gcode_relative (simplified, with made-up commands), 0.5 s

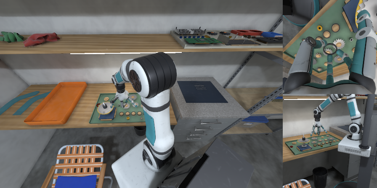R 496 -41 163, 0 -1 -100, 82 -57 0, 39, tips 0 -26 146, 98 -32 141, 17 23 146, -16 22 146, -103 -33 138. Base. Camera 7 138 781, 57 -42 -71, -59 -81 0

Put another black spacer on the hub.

G91 G1 X65.1 Y88.4 Z33.6 A0.0 B0.0 C0.0 S24.6
M100 (ring) 1.5 0.5 0.7
